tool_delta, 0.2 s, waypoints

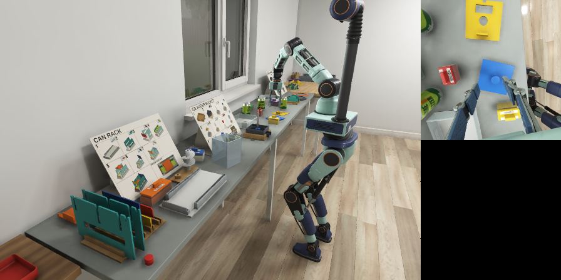R 508 502 2110, 0 100 -1, 92 0 -40, 58. Base. Camera 620, -1 35 94, 100 2 0

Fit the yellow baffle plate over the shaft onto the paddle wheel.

R552502514500501514500 B500500500
